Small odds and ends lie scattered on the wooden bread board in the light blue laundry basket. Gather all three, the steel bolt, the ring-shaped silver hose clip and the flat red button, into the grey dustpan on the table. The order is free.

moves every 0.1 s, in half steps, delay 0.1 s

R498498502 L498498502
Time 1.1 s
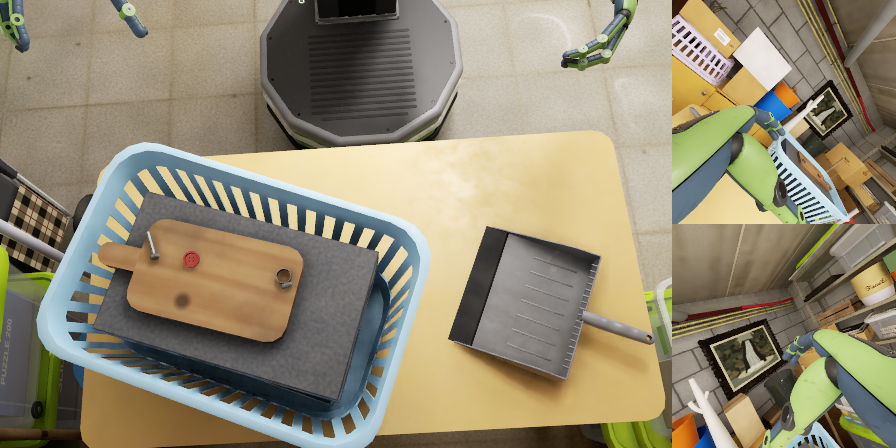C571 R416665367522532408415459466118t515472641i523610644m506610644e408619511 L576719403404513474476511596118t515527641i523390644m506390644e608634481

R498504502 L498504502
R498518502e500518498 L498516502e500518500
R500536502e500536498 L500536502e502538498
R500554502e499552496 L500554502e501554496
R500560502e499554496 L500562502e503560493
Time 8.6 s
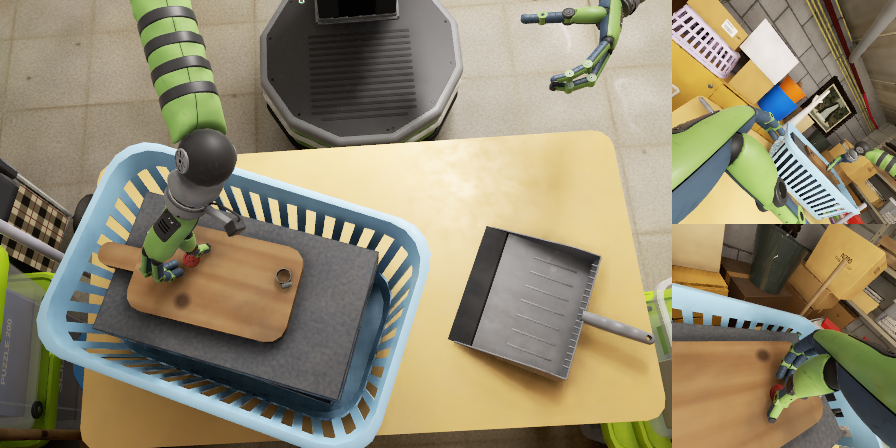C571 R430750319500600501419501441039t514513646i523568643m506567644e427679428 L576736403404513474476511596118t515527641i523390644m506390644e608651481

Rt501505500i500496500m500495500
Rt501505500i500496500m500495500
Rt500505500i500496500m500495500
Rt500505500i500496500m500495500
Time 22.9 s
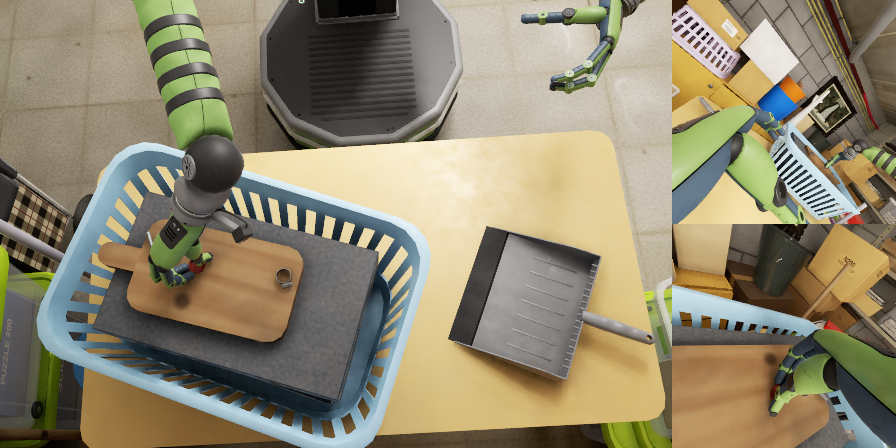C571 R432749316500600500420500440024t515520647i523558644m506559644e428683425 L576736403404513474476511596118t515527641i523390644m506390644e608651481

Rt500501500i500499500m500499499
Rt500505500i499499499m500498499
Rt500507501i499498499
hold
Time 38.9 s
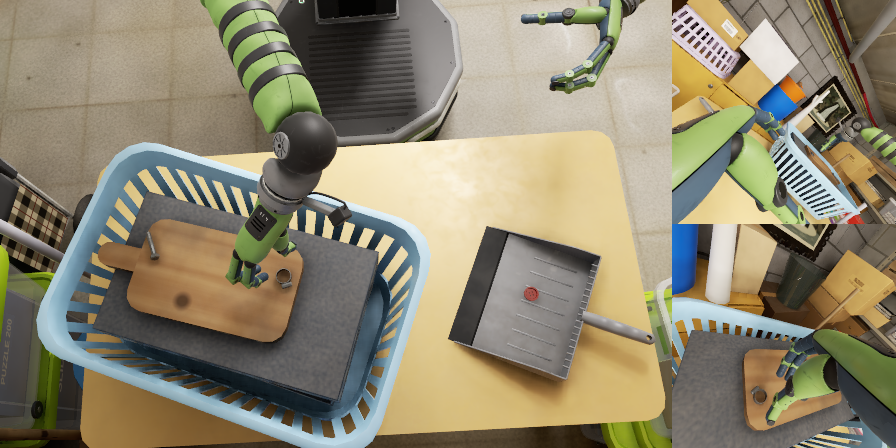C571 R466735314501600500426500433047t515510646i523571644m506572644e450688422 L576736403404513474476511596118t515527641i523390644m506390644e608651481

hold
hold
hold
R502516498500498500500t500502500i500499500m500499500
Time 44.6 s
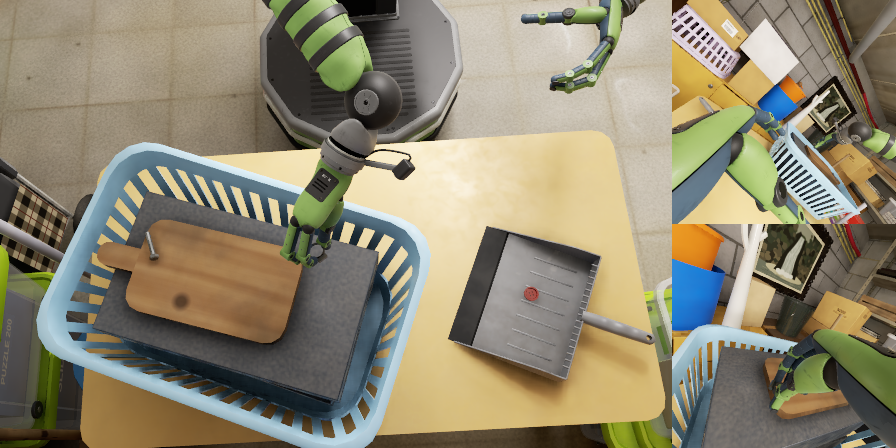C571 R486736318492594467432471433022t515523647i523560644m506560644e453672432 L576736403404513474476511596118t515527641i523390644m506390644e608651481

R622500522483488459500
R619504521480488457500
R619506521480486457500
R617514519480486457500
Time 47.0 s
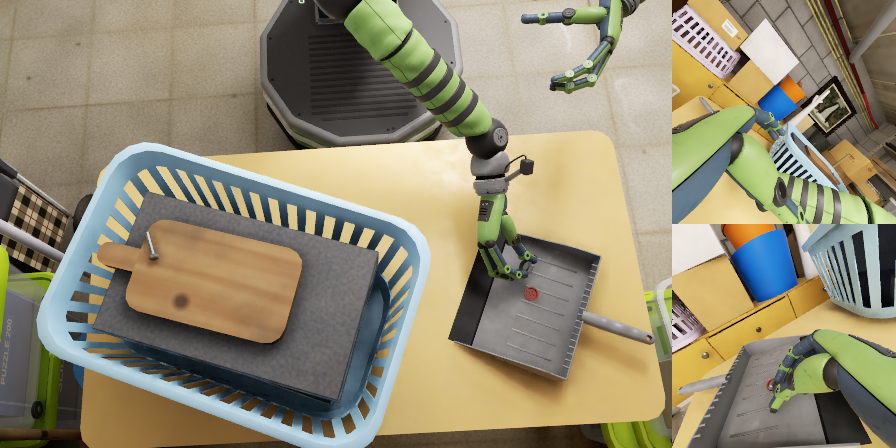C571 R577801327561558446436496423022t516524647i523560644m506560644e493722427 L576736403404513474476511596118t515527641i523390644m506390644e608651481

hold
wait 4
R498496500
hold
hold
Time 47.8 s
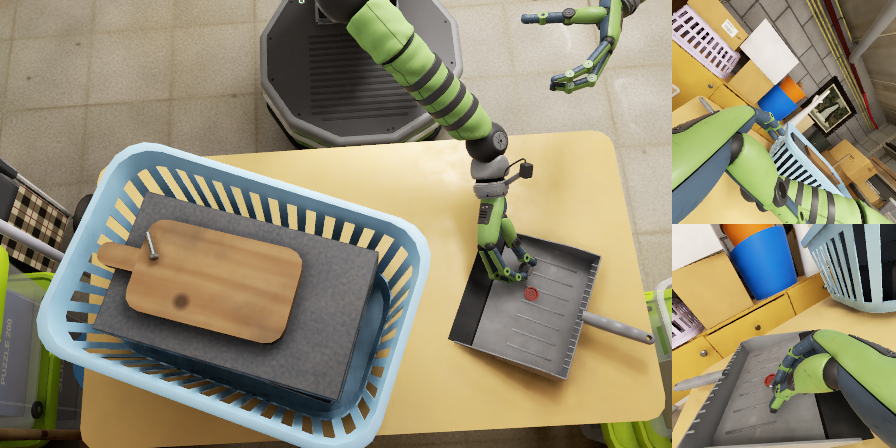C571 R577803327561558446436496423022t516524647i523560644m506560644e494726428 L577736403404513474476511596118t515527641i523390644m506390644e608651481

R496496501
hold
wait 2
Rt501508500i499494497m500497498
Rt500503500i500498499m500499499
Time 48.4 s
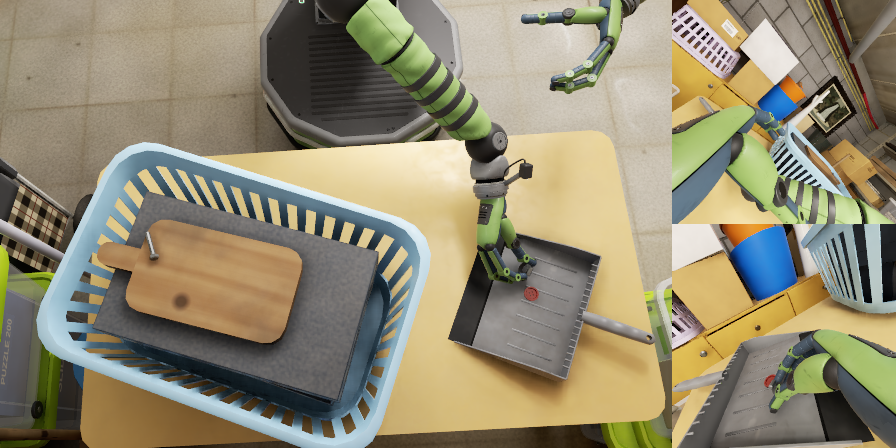C571 R577803327561558446436496423022t516524647i523560644m506560644e494726428 L576736403404513474476511596118t515527641i523390644m506390644e608651481

Rt500499500i500501500m500501500
Rt500499500i500501500m500501500
Rt500498500i500502500m500502500
Rt500498500i500502500m500502500
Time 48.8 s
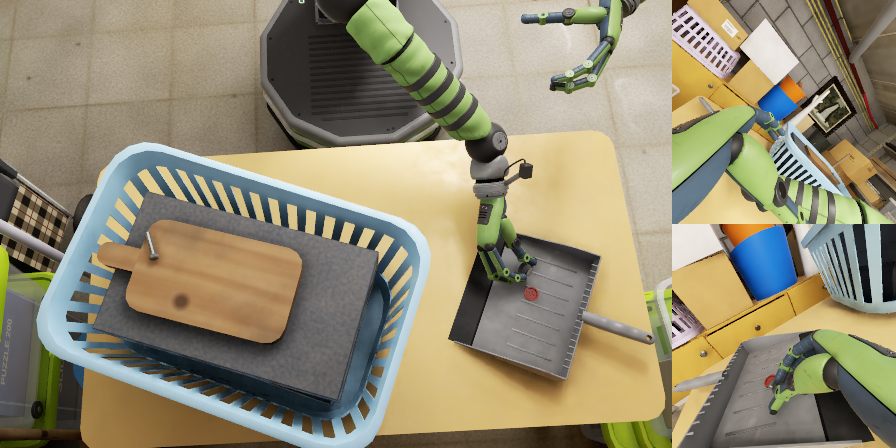C571 R577803327561558446436496423025t515522647i524562644m506562644e494726428 L576736403404513474476511596118t515527641i523390644m506390644e608651481

Rt500494500i500505500m500505500
hold
hold
hold
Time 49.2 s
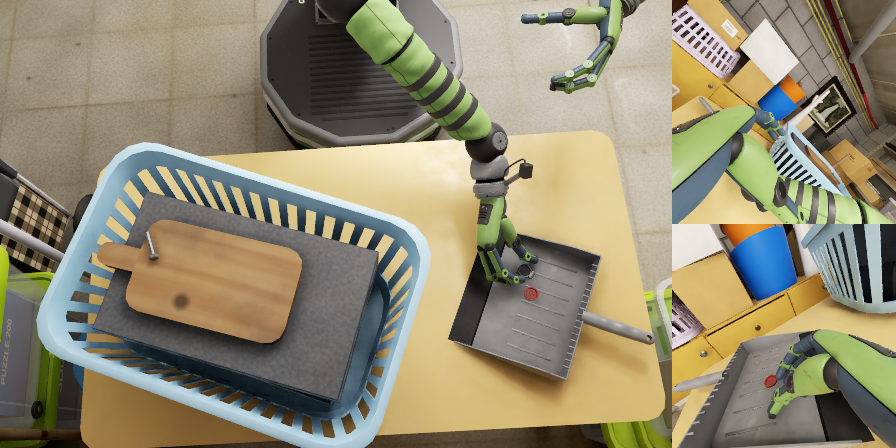C571 R577803327561558446436496423036t515516647i524567644m506567644e494726428 L576736403404513474476511596118t515527641i523390644m506390644e608651481

R498494502i499500500
R498478502
R498456502t500497500i500502500m500502500
R498432500t500493500i500506500m500507500
R498418502
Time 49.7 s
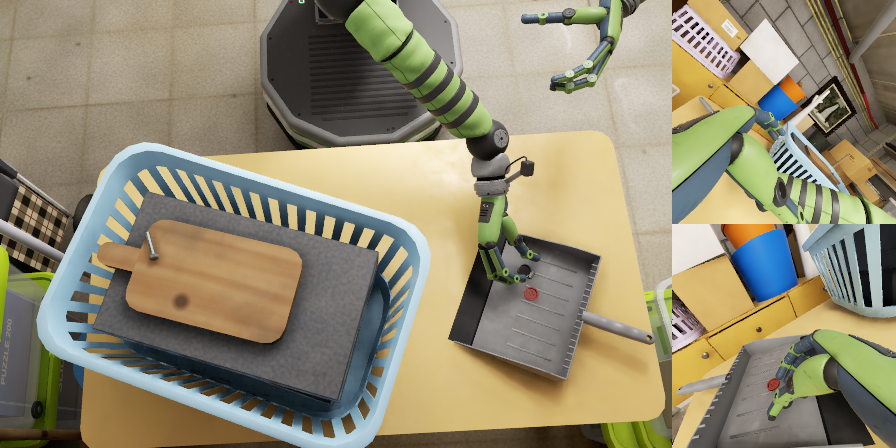C571 R577799327561558446436496423040t515514647i523568644m506568644e494723427 L577736403404513474476511596118t515527641i523390644m506390644e608651481

R498414500
R498424502
R498448502
hold
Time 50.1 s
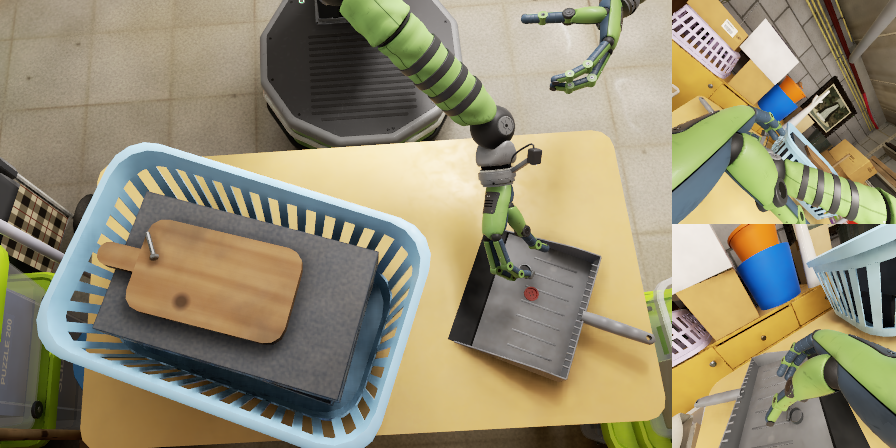C571 R577786327561558446436496423050t515509647i523573644m507574644e492714427 L576736403404513474476511596118t515527641i523390644m506390644e608651481

hold
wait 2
Rt500496500i500506501m499494497
Rt500485500i498518502m498477485
Rt500475498i495529501m499463461
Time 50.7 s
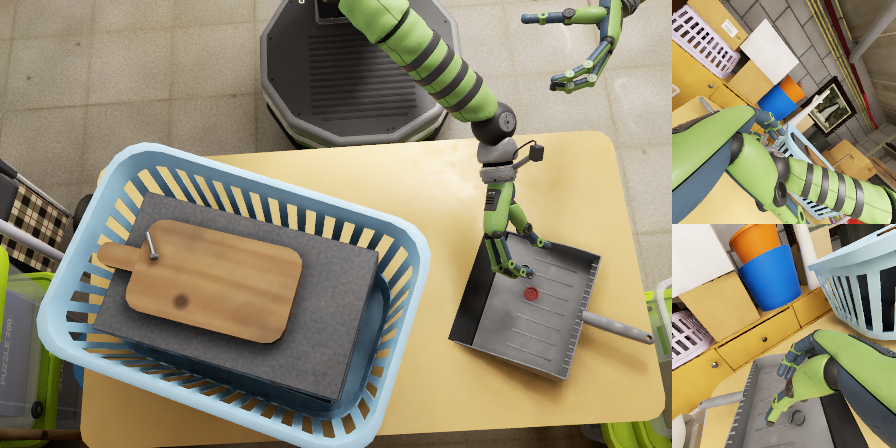C571 R577785327561558446436496423051t515508647i523574644m506572643e491711428 L577736403404513474476511596118t515527641i523390644m506390644e608651481

Rt500469494i494529499m501469452
Ri494518498m502485462
Ri497508498m501497477
hold
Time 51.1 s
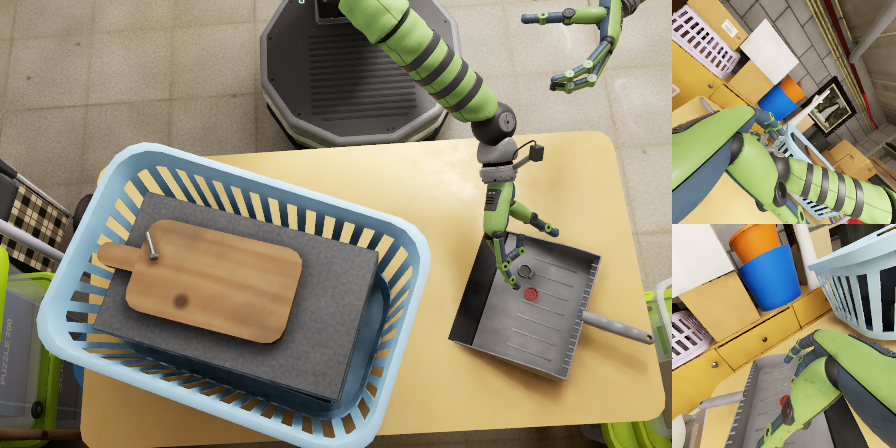C571 R577785327561558446436496423080t515476642i516608645m506533592e491712428 L576736403404513474476511596118t515527641i523390644m506390644e608651481

Rm500501495
R496494501t500503501i500497500
R484480502t500509502i500492500
R468462503t500512503i500488500
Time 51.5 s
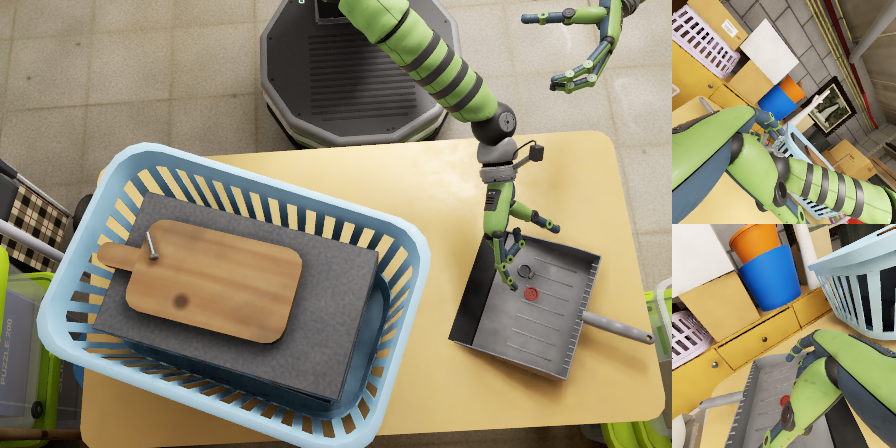C571 R577785327561558446436496423083t515474641i515610644m506534581e491711428 L577736403404513474476511596118t515527641i523390644m506390644e608651481

R448438505t500511503i500488500
R434420506t500510500i500488500
R422404507i500488500
R413396507t500504499i500488500
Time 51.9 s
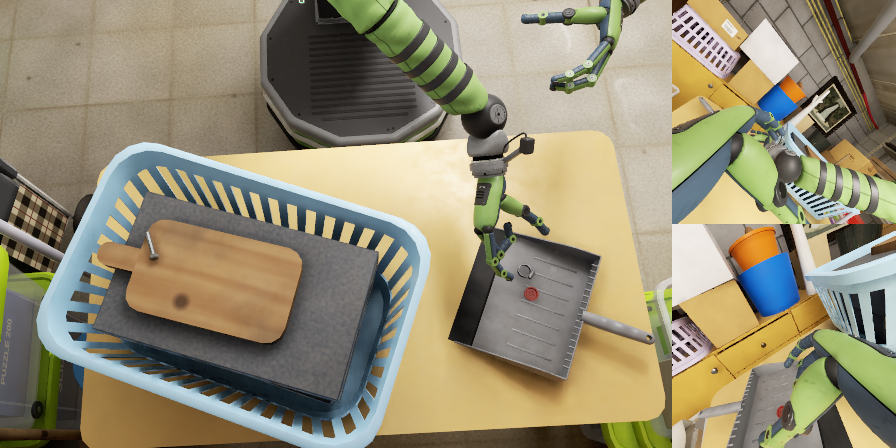C571 R570776327561558446436496423061t515488645i515594644m506534581e485702427 L576736403404513475476511596118t515527641i523390644m506390644e608651481

R410392508t500506501i500488500
R406392509t500508499i500488500
R400396510t500509499i500488500
R393404509t500506500i500488500
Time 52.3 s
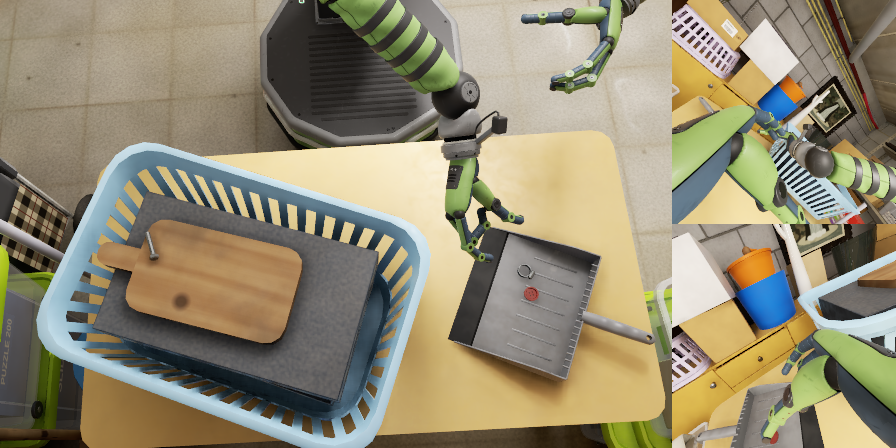C571 R556759328561558446436496423047t515494645i515578644m506534581e471684429 L576736403404513475476511596118t515527641i523390644m506390644e608651481

R383416509t500508501i500489500
R379426510t500512502i500495500
R371438510t500512501i500497500
R367452511t500512501m500499500
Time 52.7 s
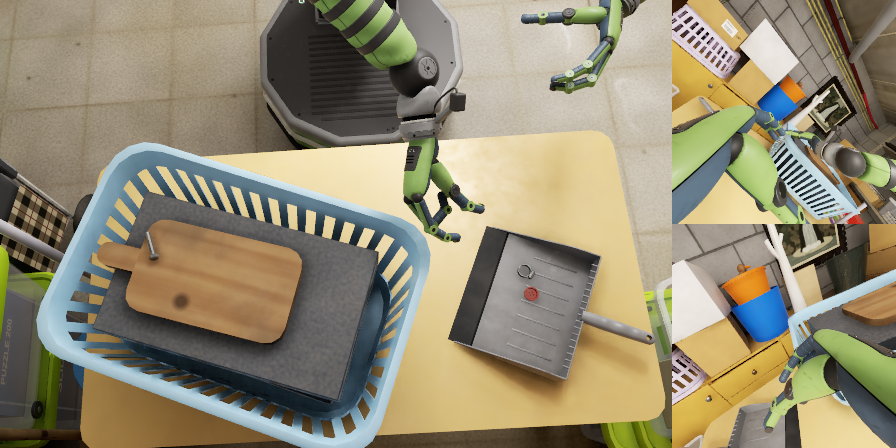C571 R537744330561558446436496423031t515504646i515565644m506534581e456669435 L576736403404513475476511596118t515527641i523390644m506390644e608651481

R363466512502506500500t499507501
R361478512502512500500t499502501i500496499m500499498
R360488515502518502500t499502500i500499500m500499500
R360496515502520502500t499503499
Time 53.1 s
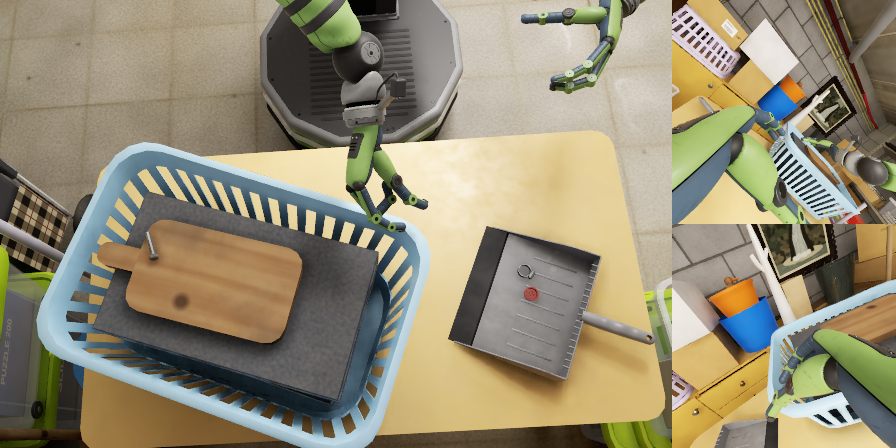C571 R515738332560558445434496425021t516513647i515563644m506535581e441660442 L576736403404513475476511596118t515527641i523390644m506390644e608651481

R360500515502522502500i500502500
R359502513504524501500t499505500
R360502515504524501500t499501500i500498499
R360502515504526501500t499502500i500496499m501499497
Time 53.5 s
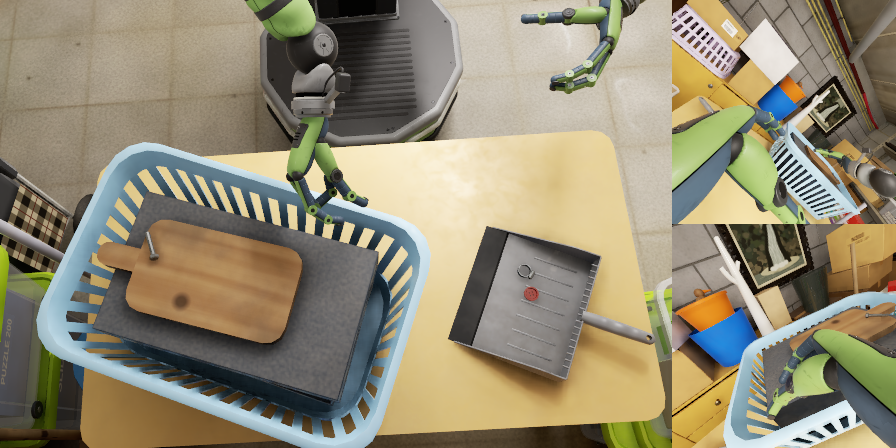C571 R491738335552559438425497434019t516516647i516563644m506535581e431655448 L576736403404513475476511596118t515527641i523390644m506390644e608651481

R362502514502526502500t499501500i499500500m500499500
R361502512502526502500t499505500i500499500m500499498
R361502512502526502500t499502500i500502501m500499501
R361502512504526501500t498503500i500499500m500499500
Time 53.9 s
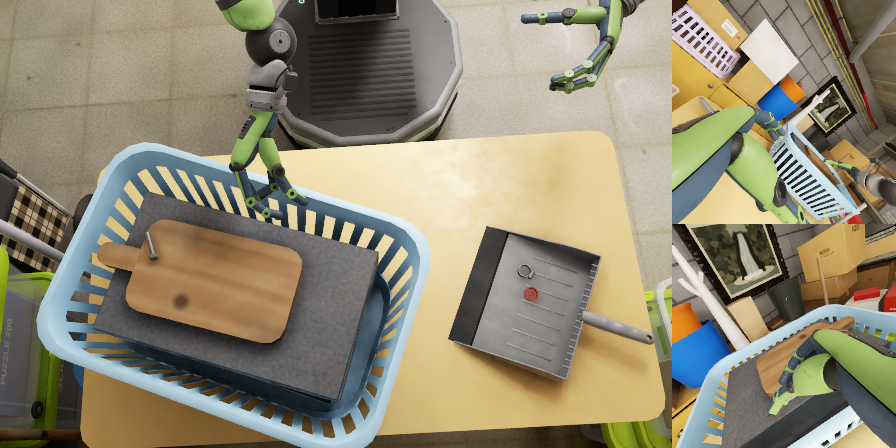C571 R468739337542560433416498445017t516516647i515562643m506535580e424651454 L576736403404513475476511596118t515527641i523390644m506390644e608651481

R362502514504526501500t499501500i500502501m500499501
R364502514504524501500
R362502514502524502500t499501500i500501500
R364502514502522502500
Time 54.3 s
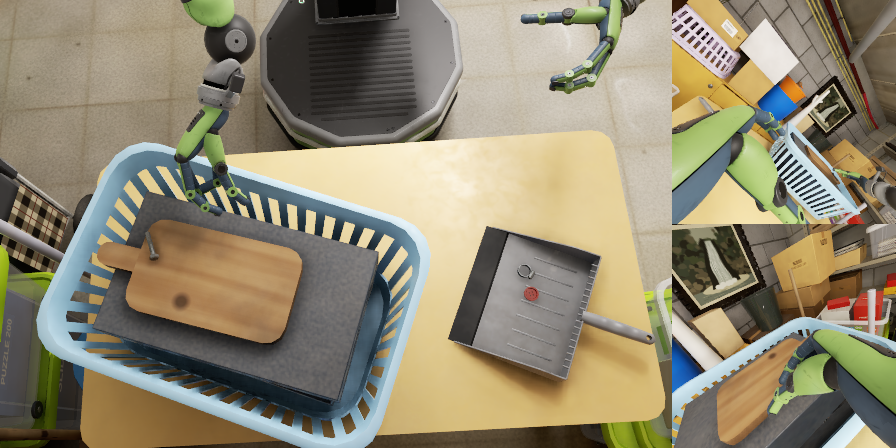C571 R444739339532562428409498458017t516517647i515563644m506535580e418649459 L576736403404513474476511596118t515527641i523390644m506390644e608651481

R368502513502522502500e464500520
R381500510502518502500
R404500509502514502500
R428500508500510502500
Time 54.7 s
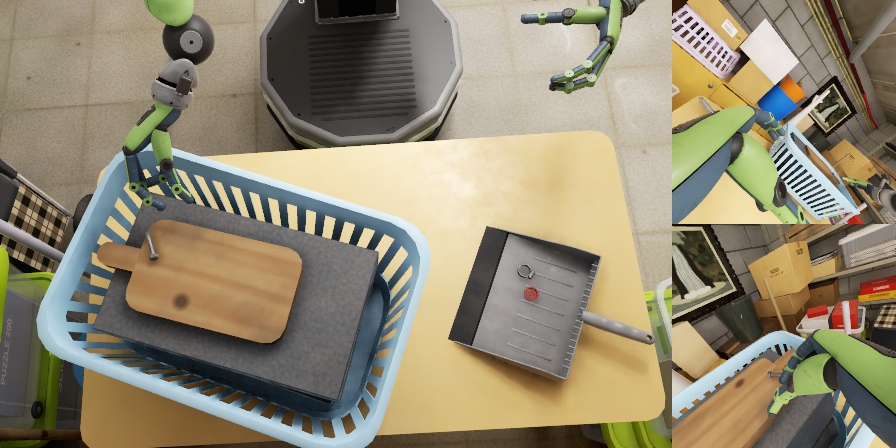C571 R421740341522563426405498470017t516517647i515563644m506535580e412649463 L576736403404513474476511596118t515527641i523390644m506390644e608652481

R452500506
R470500505500504500500
R484498502
R492498502
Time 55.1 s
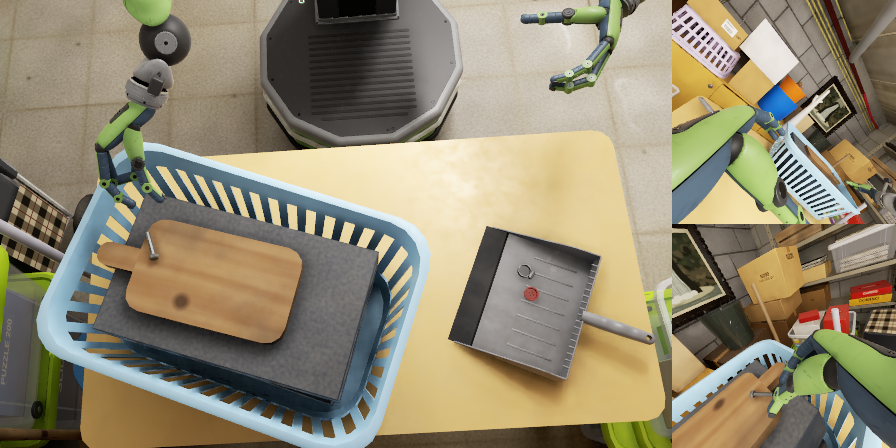C571 R411740342519564425404498474017t516517647i515563644m506535580e409649465 L576736403404513474476511596118t515527641i523390644m506390644e608652481

hold
R498498502
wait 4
R500500502
hold
hold
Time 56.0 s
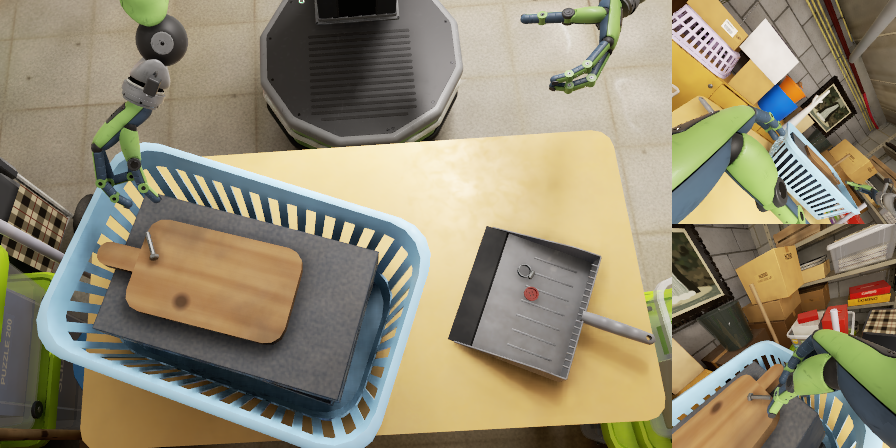C571 R410740342518564425403498474017t516517647i515563644m506535580e409649465 L576736403404513474476511596118t515527641i523390644m506390644e608652481

hold
R502506481t499502500i500499500
R503514458t499504500i500497499m501498499
R507526439t499502500i500499500m501498501
R508530435500502502500t499503500i500498499m500498500
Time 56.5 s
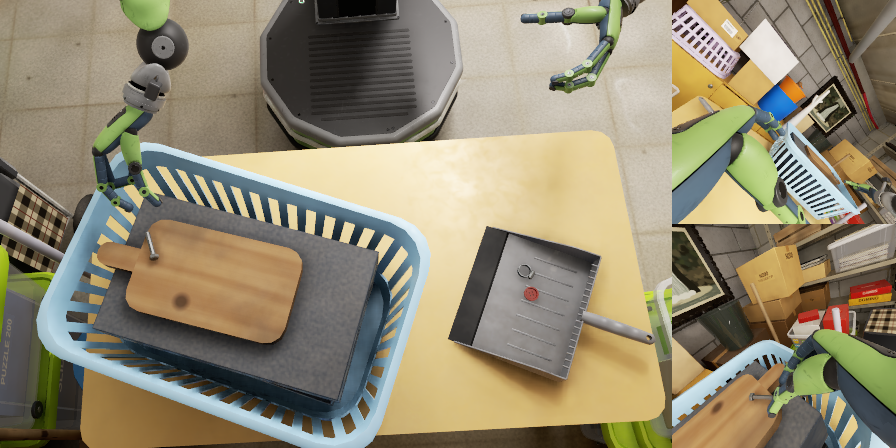C571 R410741339518564425403498474016t516518647i515562643m506535580e410650462 L576736403404513474476511596118t515527641i523390644m506390644e608652481

R508534443t499500500i500501501m500499501
R508532453t499501500
R507530466
R505524476
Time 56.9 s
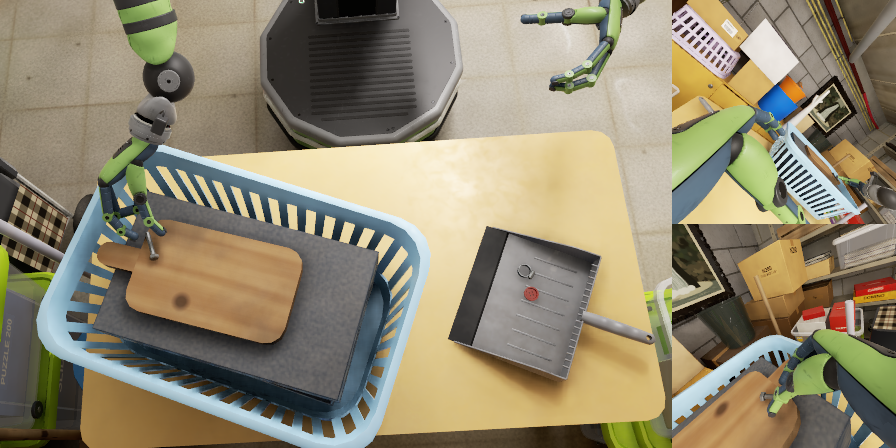C571 R412747329517565426403497475015t517518647i515562644m506535580e412656452 L576736403404513474476511596118t515527641i523390644m506390644e608652481

R503514487
hold
Rt498502500
hold
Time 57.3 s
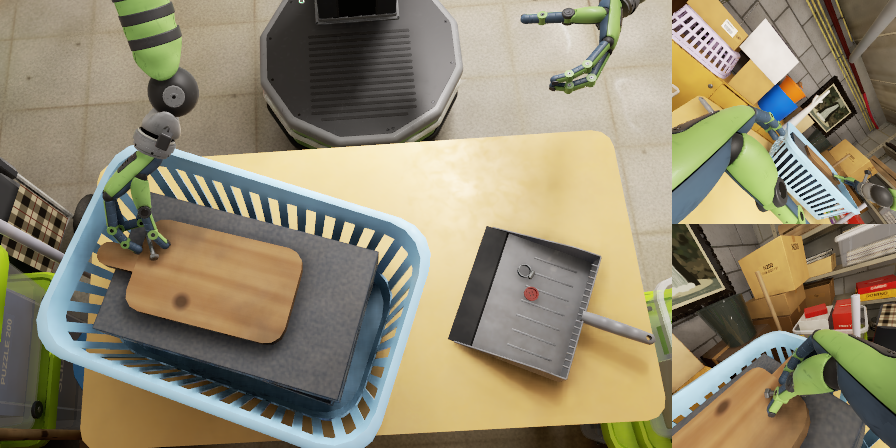C571 R412750326517564426403497475015t517518647i515562644m506535580e413659449 L576736403404513474476511596118t515527641i523390644m506390644e608651481

Rt497502500
Rt497502499m500499501
Rt498505499i500494499
Rt499505499
Rt499505499i500495500
Rt499505499i500496500
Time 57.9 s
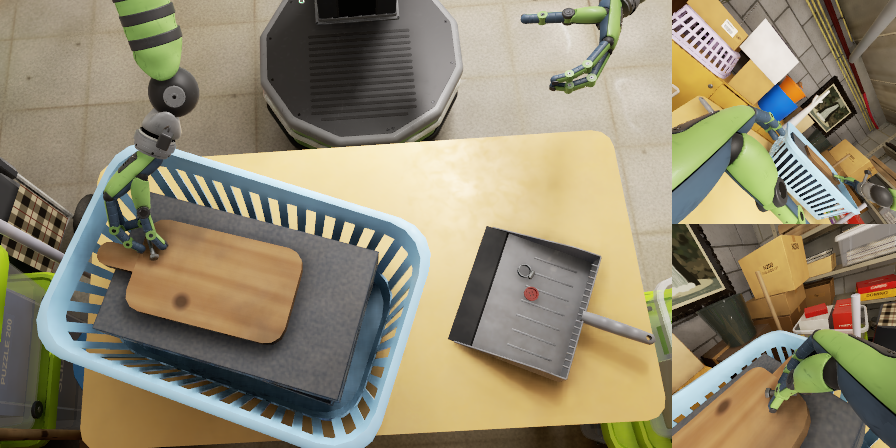C571 R412750326517564426403497475007t517524647i516557643m506535581e413659449 L576736403404513474476511596118t515527641i523390644m506390644e608652481

Rt498505499i499496500
Rt498505499i500495500
Rt498505499i500495500
Rt498501500i500498500m500499500
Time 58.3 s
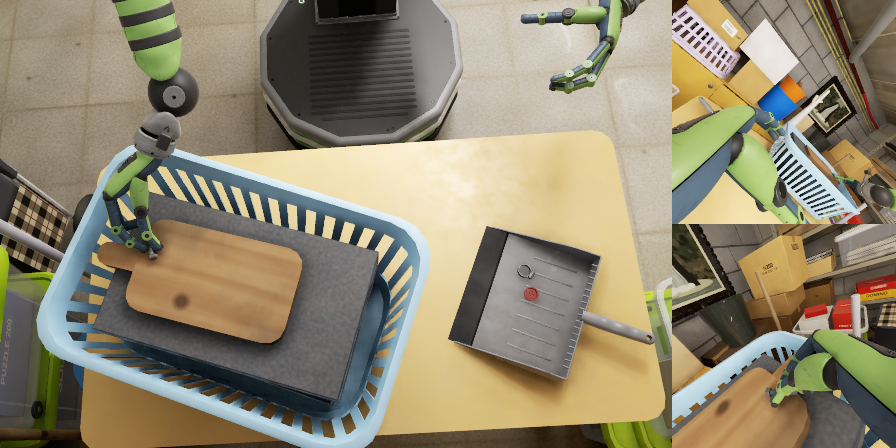C571 R412750326517564425403497475000t517531646i515553644m506535581e413659449 L576736403404513474476511596118t515527641i523390644m506390644e608652481

Rt498503500i500496498m500499499
Rt499508500i501492496m500499496
Rt499513499i501490495
Ri501491496m500500496
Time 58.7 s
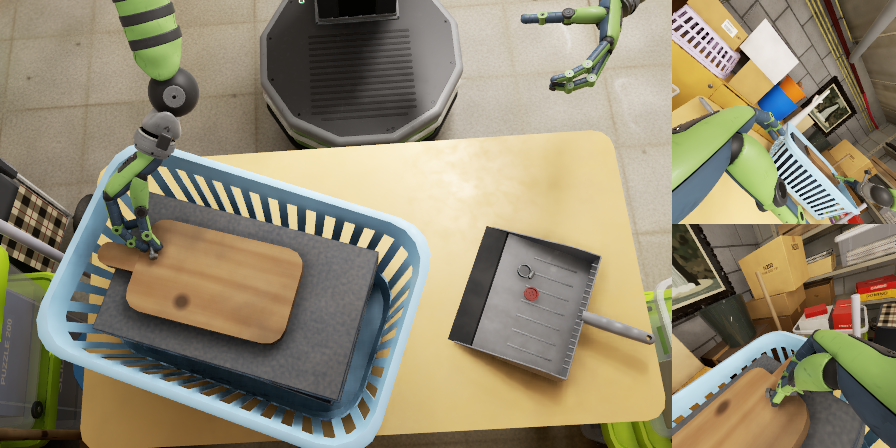C571 R412750326517564425403497475000t517531646i515552643m506534580e413659449 L576736403404513474476511596118t515527641i523390644m506390644e608652481

Rt499512499m501500496
hold
Rm500500496
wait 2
R498484500m500500496
R500468502
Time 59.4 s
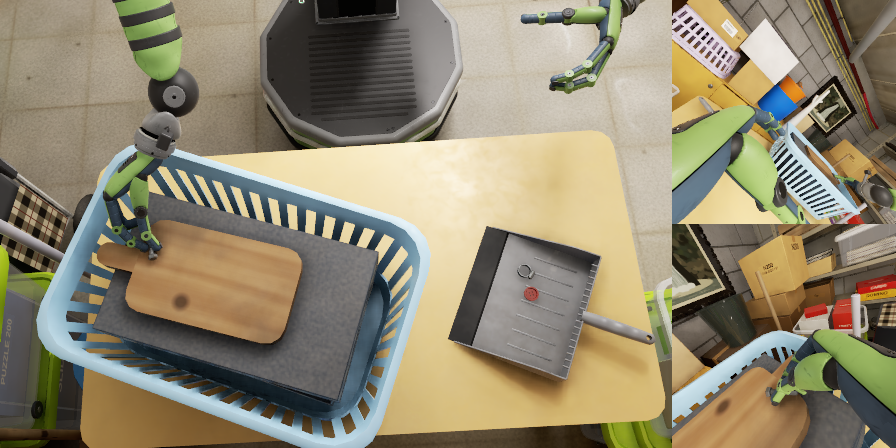C571 R412750326517564425403497475000t517533646i515552643m506535577e413659449 L576736403404513474476511596118t515527641i523390644m506390644e608652481

R506444501500498500500t499508499i501492497m500500496
R519430502500494498500t499505500i500495499
R549428499500490498500t499504500i500496499m500500496
R581438496498486498500
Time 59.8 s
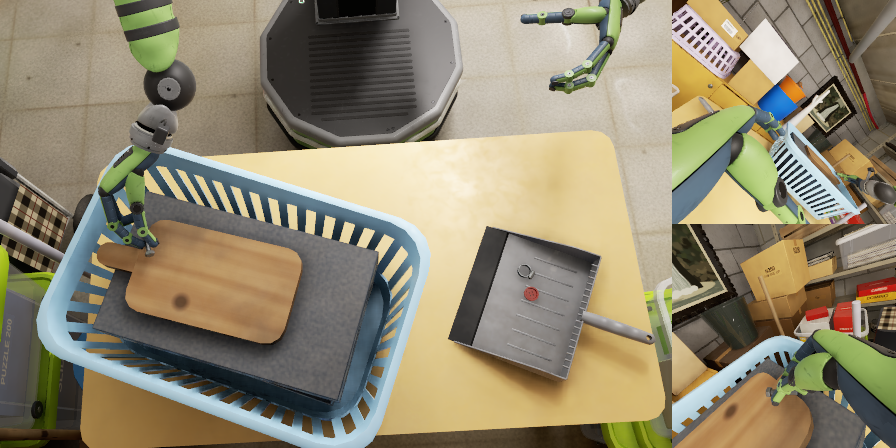C571 R413743325518564426403497474000t516532646i515553644m506536575e413656452 L576736403404513474476511596118t515527641i523390644m506390644e608652481

R611460494498482498500m501500496
R629480492498480498500
R638494492498478498500
R640500494498478498500
